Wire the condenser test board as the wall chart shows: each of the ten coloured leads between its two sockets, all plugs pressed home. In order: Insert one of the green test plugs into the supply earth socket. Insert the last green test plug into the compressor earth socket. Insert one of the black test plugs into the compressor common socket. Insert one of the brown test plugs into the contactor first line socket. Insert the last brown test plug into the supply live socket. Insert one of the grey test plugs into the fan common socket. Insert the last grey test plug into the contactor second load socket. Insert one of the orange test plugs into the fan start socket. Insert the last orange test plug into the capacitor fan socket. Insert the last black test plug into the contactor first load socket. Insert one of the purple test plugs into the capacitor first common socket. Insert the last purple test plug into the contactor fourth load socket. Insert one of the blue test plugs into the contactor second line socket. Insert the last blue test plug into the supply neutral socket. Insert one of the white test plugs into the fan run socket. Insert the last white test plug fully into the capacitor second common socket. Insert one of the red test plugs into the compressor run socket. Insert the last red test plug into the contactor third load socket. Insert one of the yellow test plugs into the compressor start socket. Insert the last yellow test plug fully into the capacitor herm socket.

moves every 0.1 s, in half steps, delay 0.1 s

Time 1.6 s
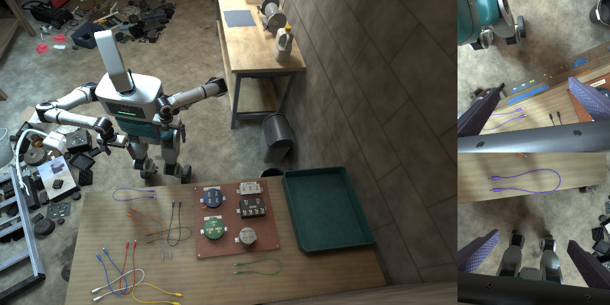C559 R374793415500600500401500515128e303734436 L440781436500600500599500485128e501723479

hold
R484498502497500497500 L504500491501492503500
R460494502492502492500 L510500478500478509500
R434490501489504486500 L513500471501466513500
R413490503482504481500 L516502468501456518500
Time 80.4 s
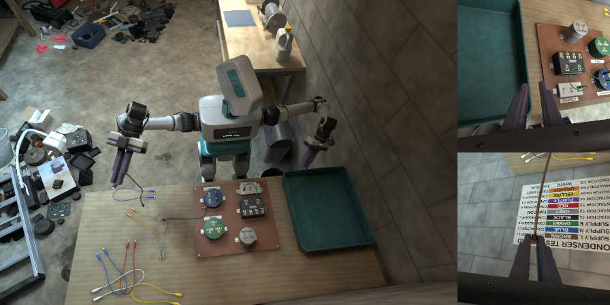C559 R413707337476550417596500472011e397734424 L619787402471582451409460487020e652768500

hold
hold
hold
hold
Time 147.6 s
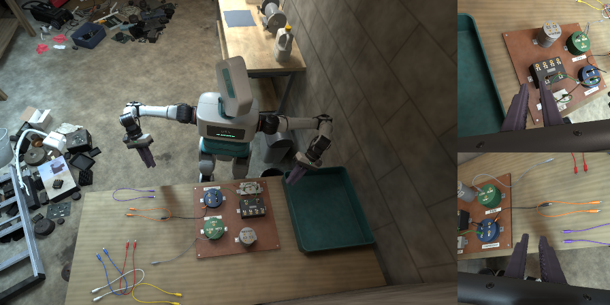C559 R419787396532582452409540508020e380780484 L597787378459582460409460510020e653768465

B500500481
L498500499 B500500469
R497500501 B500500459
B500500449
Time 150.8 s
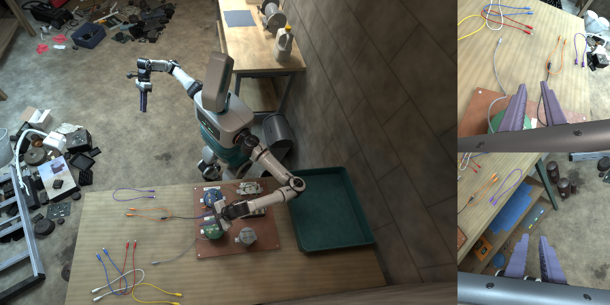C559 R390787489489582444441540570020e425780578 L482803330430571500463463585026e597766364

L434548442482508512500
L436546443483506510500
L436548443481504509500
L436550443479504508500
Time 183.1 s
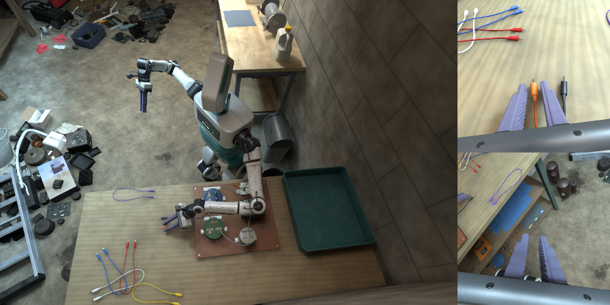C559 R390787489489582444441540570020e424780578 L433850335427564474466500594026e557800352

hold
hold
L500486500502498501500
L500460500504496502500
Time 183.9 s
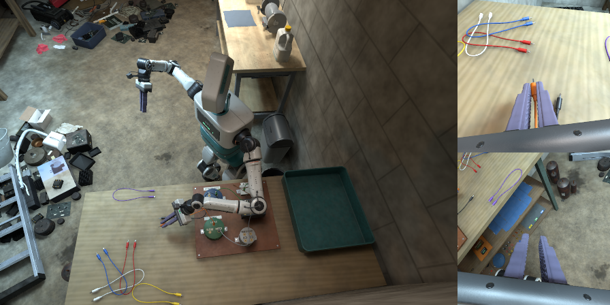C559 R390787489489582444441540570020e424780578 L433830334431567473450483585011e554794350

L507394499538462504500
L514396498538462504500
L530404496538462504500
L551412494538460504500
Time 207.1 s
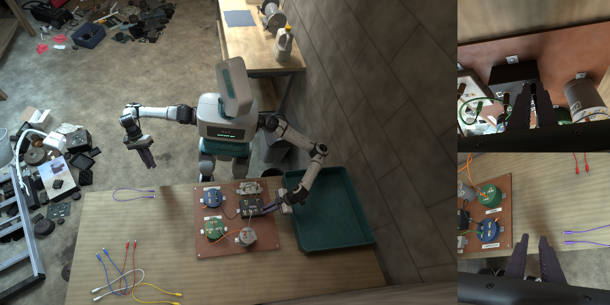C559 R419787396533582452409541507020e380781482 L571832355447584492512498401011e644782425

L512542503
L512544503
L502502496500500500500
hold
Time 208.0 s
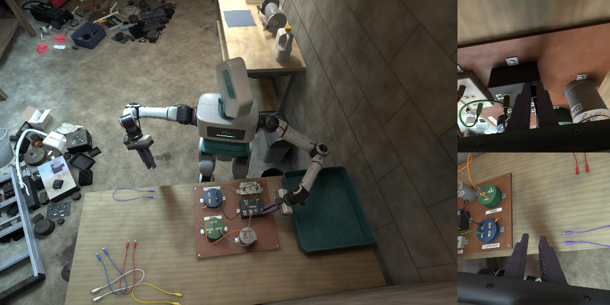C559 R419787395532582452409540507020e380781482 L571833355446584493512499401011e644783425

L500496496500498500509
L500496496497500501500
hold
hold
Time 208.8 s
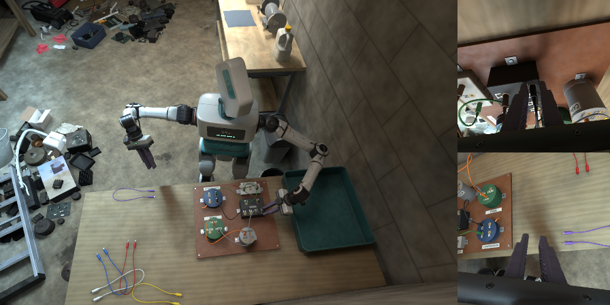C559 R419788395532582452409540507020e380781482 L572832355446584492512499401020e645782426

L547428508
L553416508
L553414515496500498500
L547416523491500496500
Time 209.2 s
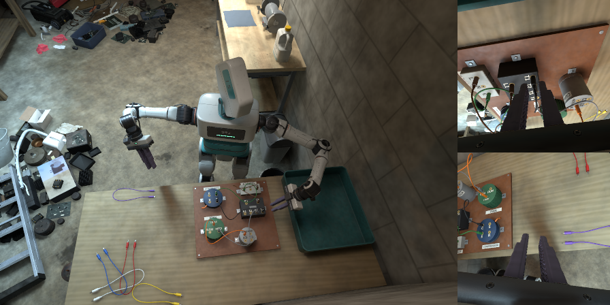C559 R419787395532582452409540507020e380781482 L581816356446584492513498401020e647777429

L538416537482500492500
L532416545476500489500
L530418551474500489500
L527420552474500490500
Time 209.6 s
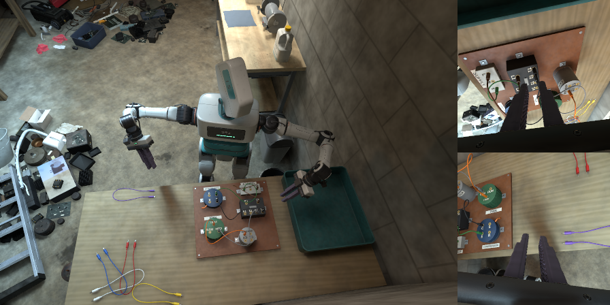C559 R419788395532582452409540507020e380781482 L591797364451585480512484402020e651770441

L527420552474500490500
L524426550476502489500
L521440542484502493500
L514460528491500496500
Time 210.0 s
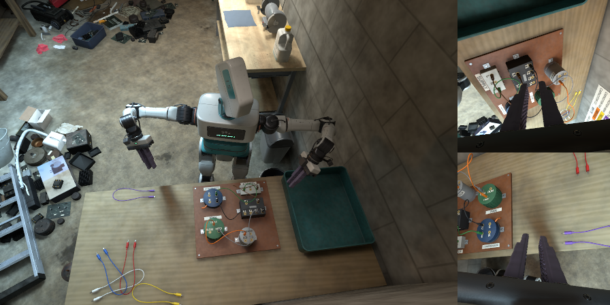C559 R419787395532582452409540507020e380781482 L597780376458583463510463407020e653763458

L508482512496500498500
hold
hold
L498502499
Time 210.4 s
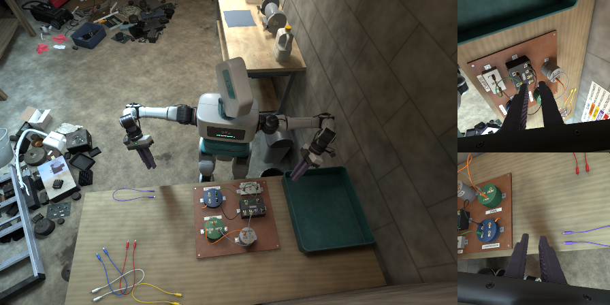C559 R419788395532582452409540507020e380781482 L599774379460582459510459409020e653762463

B500500504
B500500516
B500500534
R503500499 L504500502 B500500549
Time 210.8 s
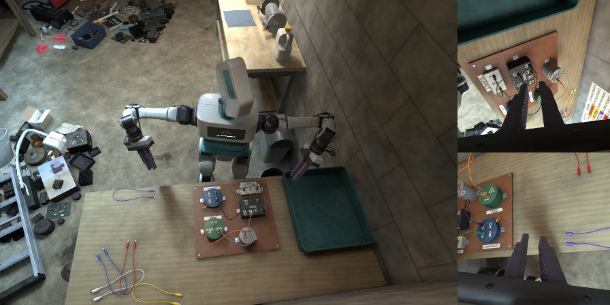C559 R421788393533582453409540505020e380781479 L600774381461582458511459409020e653762465

B500500557
B500500557
B500500550
B500500537
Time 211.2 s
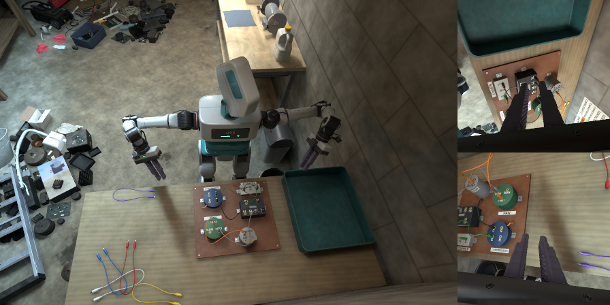C559 R438788377541582460409540489020e382780452 L617774398469582452528459413020e653762493

B500500520
L498500499
R497500501
hold
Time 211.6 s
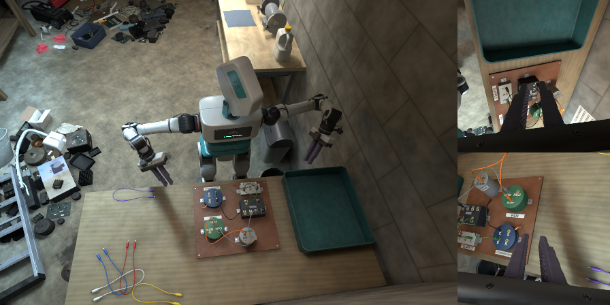C559 R444788373543582463410540484020e383780447 L621774404472582450533459415020e652762498

R500500500
hold
hold
R486516498511504496506
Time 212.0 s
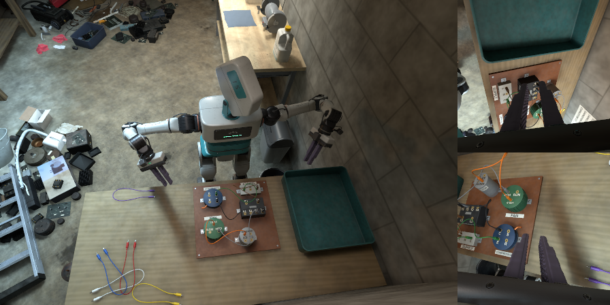C559 R443788373543582462410540484020e383781447 L621774403472582450532459415020e652762498

R470530498522510490500
R463540499533516484500
R461546498541520481500
R460546497543522482500
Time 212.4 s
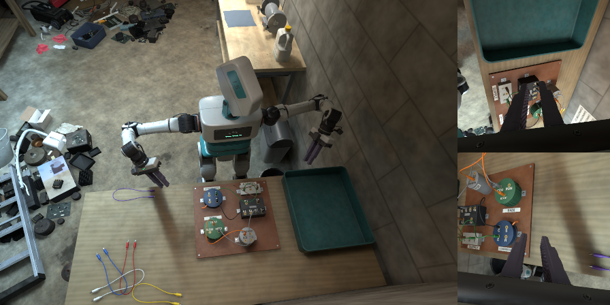C559 R436796372550584477415552505026e383780448 L621774403471582450532459415020e652762498

R457548498545524483500
R454550499545526483500
R453550501544530485500
R452550505546532485500
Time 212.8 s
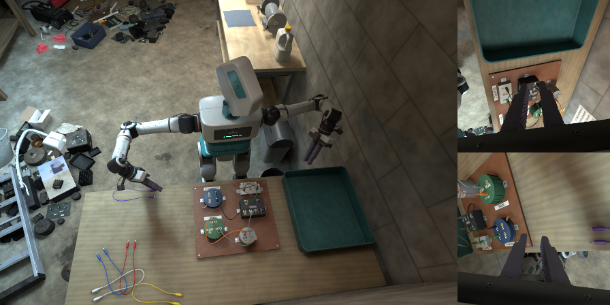C559 R427806372557582494425556536026e383778447 L621774403471582450532459415020e652762498

R449552506546534485500
R445556506545536487500
R443558510545538487500
R442560511546542490500
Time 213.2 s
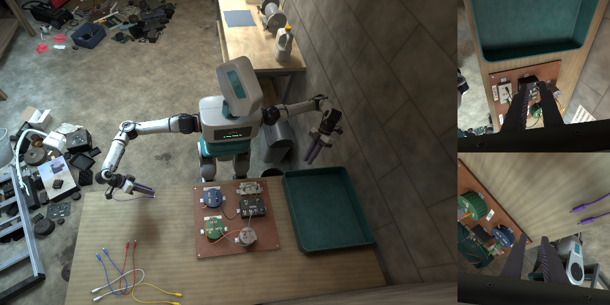C559 R414819374568573506449541576026e383774443 L621774403471582450532459415020e652762498

R442562511547544493500
R441566513546546494500
R441570513543546497500
R451564511533538499500
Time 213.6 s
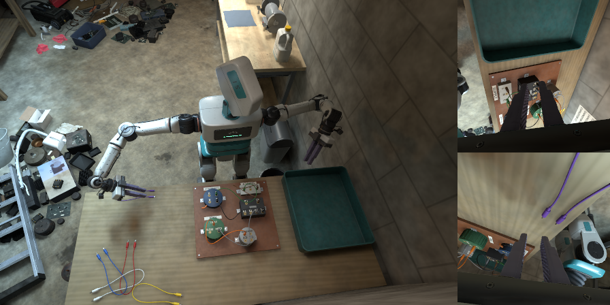C559 R402832376574567507478515596026e383771439 L621774403471582450532459415020e652762498

R465552509523528502500
R482530505512514503500
R495510502
R498502499499500502500
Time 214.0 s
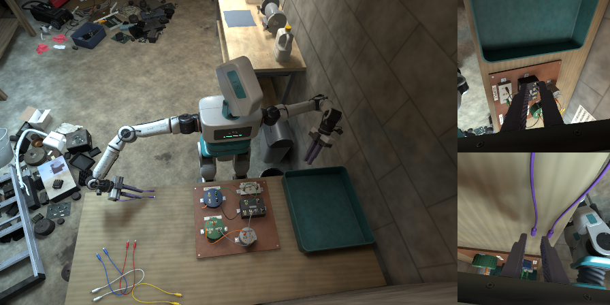C559 R396841378575567504495500600026e384770435 L621774403472582450532459415020e652762498

hold
R503500499
R517504501
R531512503
R543520502500498500500
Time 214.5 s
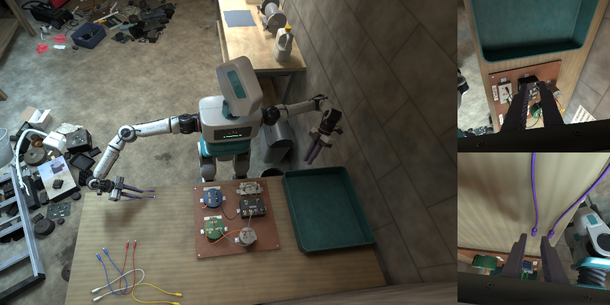C559 R397842378574567504495500600026e384771436 L621774403472582450532459415020e652762498

R546526501
R534530502
R519528502
R509520500
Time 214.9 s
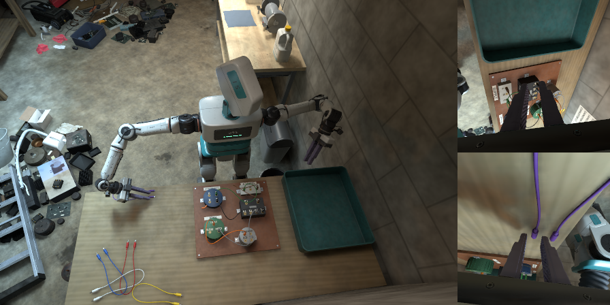C559 R407848379574567505494500600026e384772438 L621774403472582450532459415020e652762498

R504512500
R500506500
hold
hold
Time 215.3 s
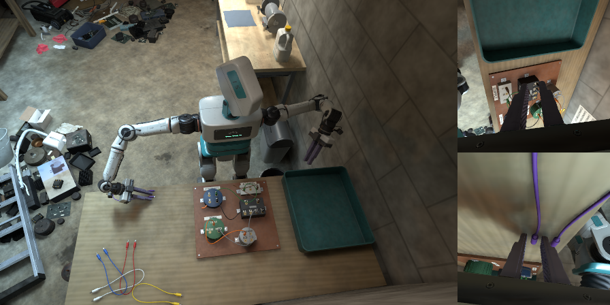C559 R408850379574567505494500600026e384771437 L621774404471582450532459415020e652762498

R500504500500500500474
hold
hold
hold
R500504500
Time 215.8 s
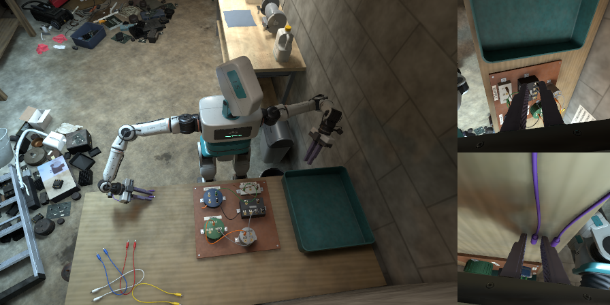C559 R408850379574567505494500600021e384771437 L621774404471582450532459415020e652762498

hold
R500498500499498502500
R500476500500494504500
R501448498502490510500
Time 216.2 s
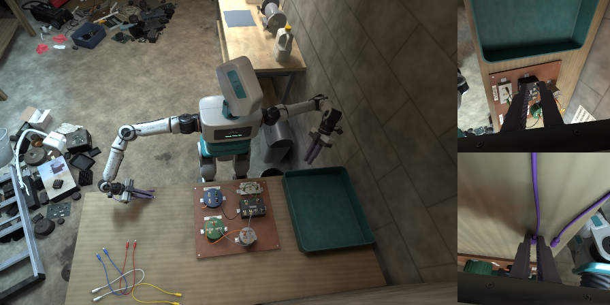C559 R408849379574567506492500600011e384772438 L621774403472582450532459415020e652762498

R502422495502484516500
R506406487501478522500
R507404475502476525500
R512408459504476526500
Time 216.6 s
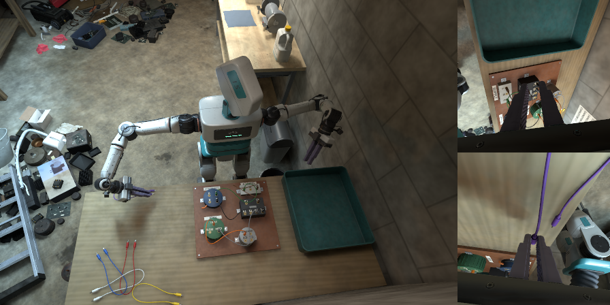C559 R408834377564576513482498598011e383771440 L621774404472582450532459415020e652762498

R516418446501476527500
R518424436499476528500
R518428429497474527500
R520430426494474528500e554436413
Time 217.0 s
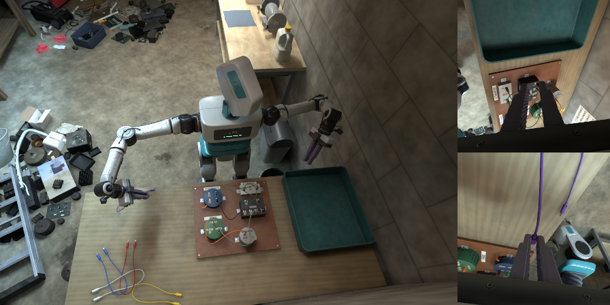C559 R411813364541588525463491592011e391759419 L621774403472582450532459415020e652762498

R520430426491474529500
R520428426491474529500
R520430426490474528500
R519430423487472529500
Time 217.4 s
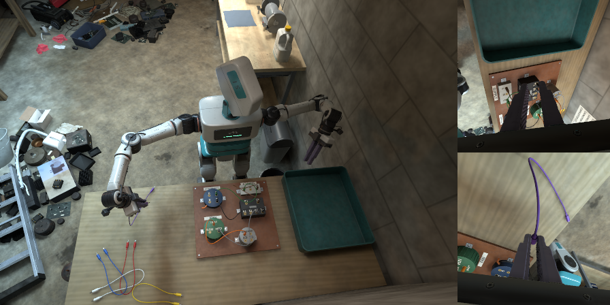C559 R415799349519595525449487585011e402748406 L621774404472582450532459415020e652762498

R519428423482472529500
R522428422481472527500
R526430422480472526500
R533434421478472525500
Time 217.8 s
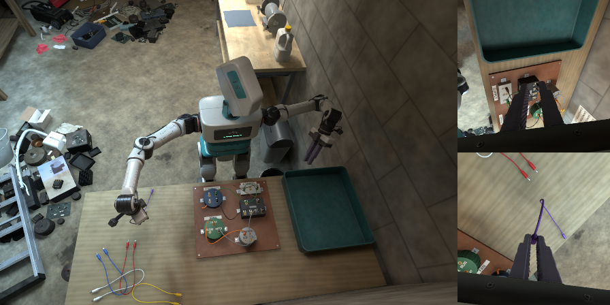C559 R420783332494599515435484574011e422738393 L621774403472582450532459415020e652762498

R548442421477472523500
R566454426476472520500
R578468432475474517500
R587476438474474515500
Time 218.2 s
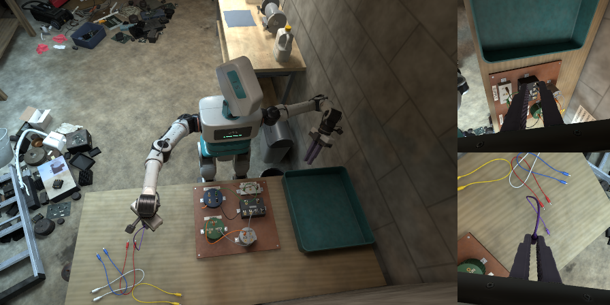C559 R431770315476597496423484562011e442733388 L621774403472582450532459415020e652762498

R594482441475474511500
R596484442474474508500
R598486443475474506500
R598484443474474504500
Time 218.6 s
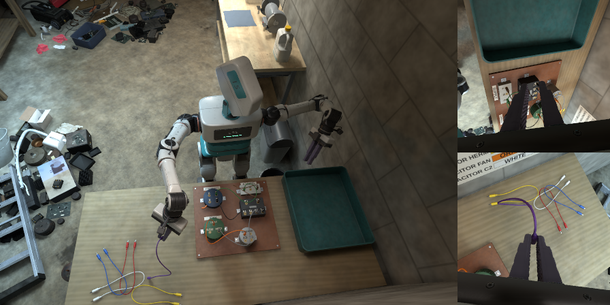C559 R452765302470591472413486548011e450730388 L621774403472582450532459415020e652762498

R600486444475474502500
R601488445476474500500
R603494452477476498500
R604504463479478497500
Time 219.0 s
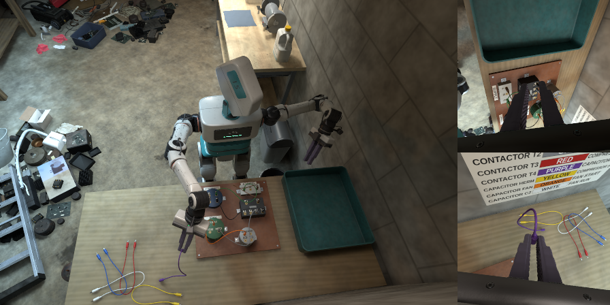C559 R477762288477582448405492530011e461731387 L621774403472582450532459415020e652762498

R600524488485484495500
R596542510491490496500
R588552528495492498500
R581558539496494498500e506494501
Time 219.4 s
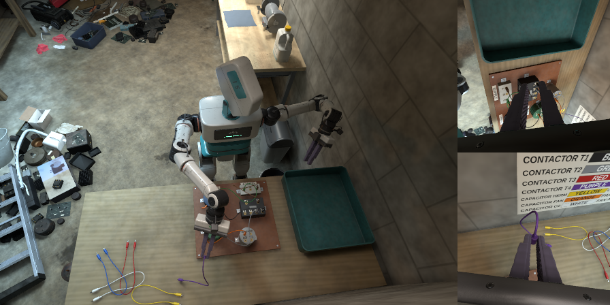C559 R499769287485577438402497520011e462732386 L621774403472582450532459415020e652762498

R578560541498496499500
R579560544498496499500
R579564544498496499500
R577562543496496498500
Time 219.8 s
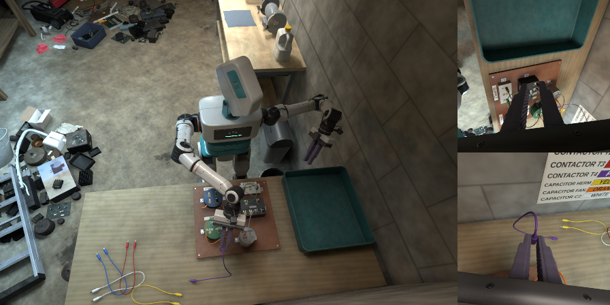C559 R515780296487575436402498518011e465732386 L621774404472582450532459415020e652762498

R577562543
R579562544499496497500
R580562542
R577562543498496499500
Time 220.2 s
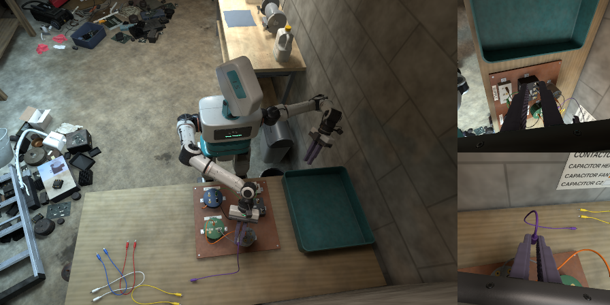C559 R532794305489574434401499515011e474735386 L621774403472582450532459415020e652762498

R572560541
R565558536
R542556523
R519552511
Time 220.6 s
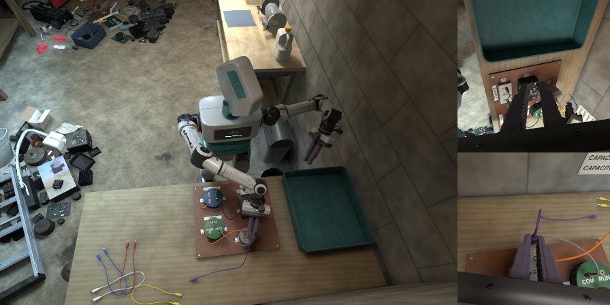C559 R549808314490574433401500514011e487742387 L621774403472582450532459415020e652762498

R507538503
R502522501
R500510500
hold
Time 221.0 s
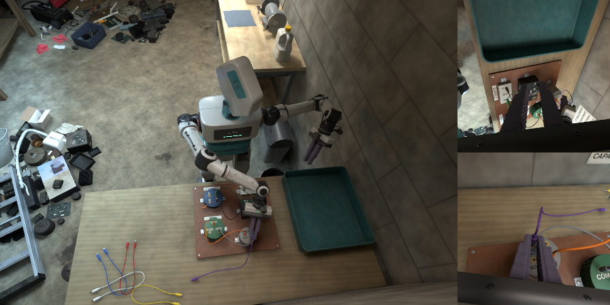C559 R551817316491574433401500514011e490746386 L621774403472582450532459415020e652762498

hold
hold
hold
hold
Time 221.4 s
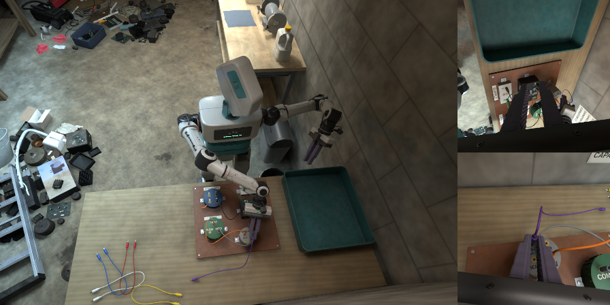C559 R551817316491574433401500514011e490747386 L621774403472582450532459415020e652762498

hold
hold
hold
hold
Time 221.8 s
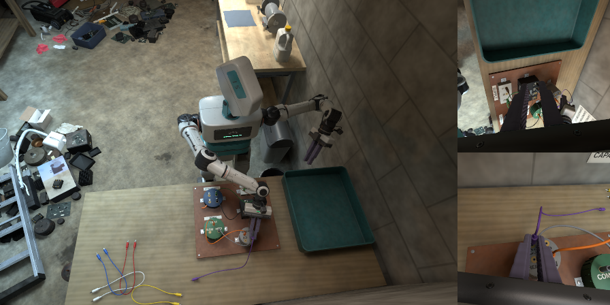C559 R551817316491574433401500514011e490747386 L621774403472582450532459415020e652762498

hold
hold
R500502500
R501506498498500499500
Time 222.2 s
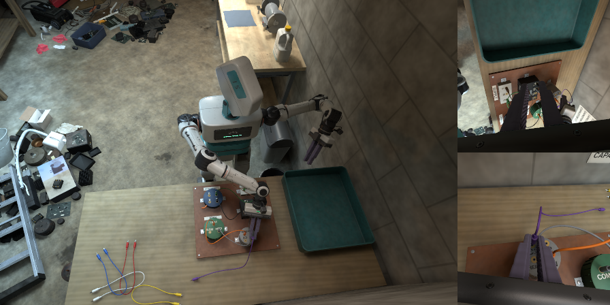C559 R551817316491574433401500514011e490747386 L621774403472582450532459415020e652762498

R501508498
R502510501
R502510501
R500510500
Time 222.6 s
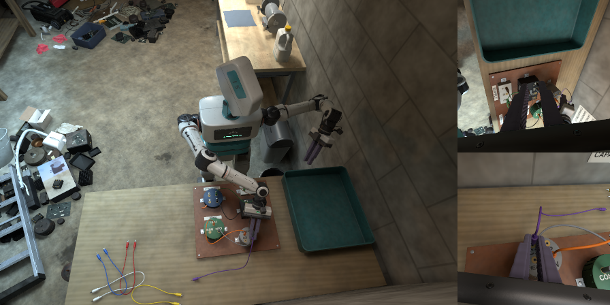C559 R551819316491573432401500514011e490747386 L621774403472582450532459415020e652762498

R500510500
R500512500
R500514500
R502516501
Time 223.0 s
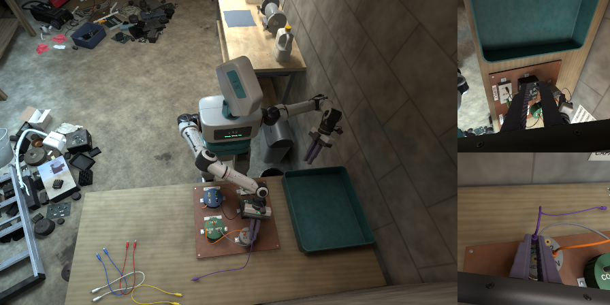C559 R551821316491573432401500514011e490749386 L621774404472582450532459415020e652762498

R502518501
R501518503
R501522503503500499500
R501526503
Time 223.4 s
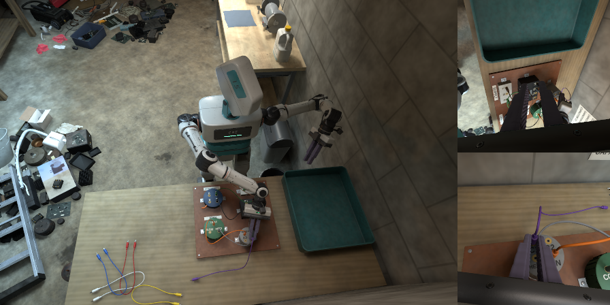C559 R551822316491572431401500514011e491749386 L621774404472582450532459415020e652762498

R502528505
R502530505
R501530507
R501534507e497524492
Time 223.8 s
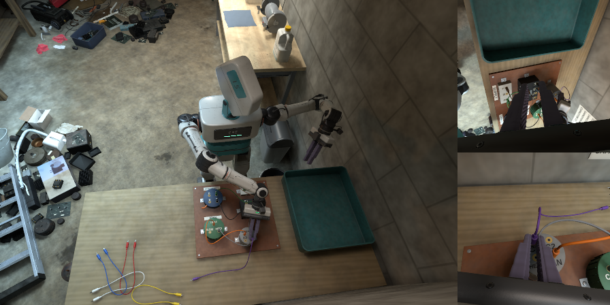C559 R551823316490571431401501514011e491750386 L621774404472582450532459415020e652762498

R503540508e495530491
R502544510
R502504496500500500500
hold
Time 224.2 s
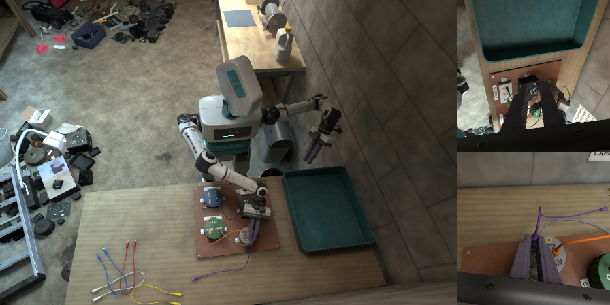C559 R551823316490570429401501514011e491752385 L621774404472582450532459415020e652762498

hold
L500500500
hold
hold
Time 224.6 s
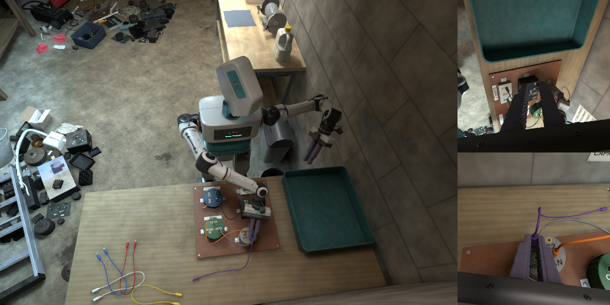C559 R551823316490570429401500515011e491752385 L621774404472582450532459415020e652762498

R501502498500500500500
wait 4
R500500500
hold
hold
hold
R500500500500500500510
R500500500500500500509
hold
hold
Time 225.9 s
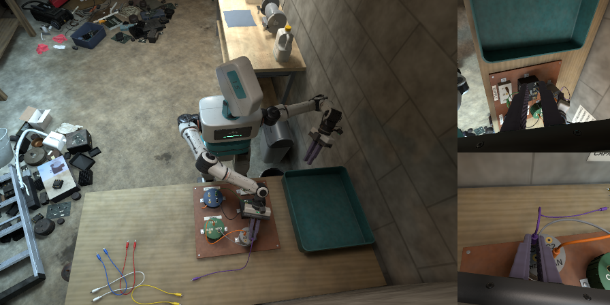C559 R551823316490570429401500515011e491751385 L621775403472582450532459415020e652762498

hold
hold
R502494505
R504480521
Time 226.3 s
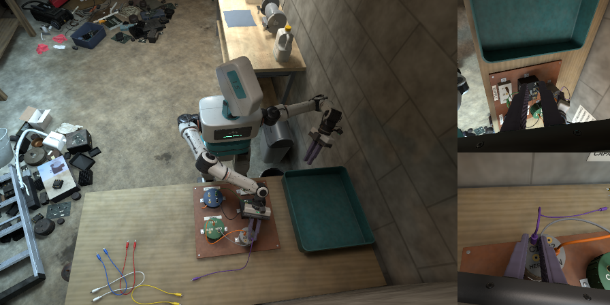C559 R551823316490570429401500515020e491751385 L621775403472582450532459415020e652762498

R506460540
R509442559
R509430568
R508424565
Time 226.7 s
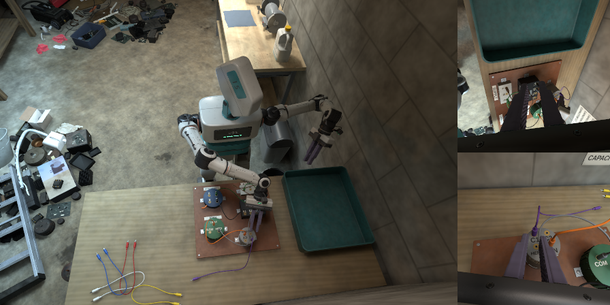C559 R553811328490570429401501514020e489741388 L621775403471582450532459415020e652762498

R506426551
R502432525
R500448504
R499474497
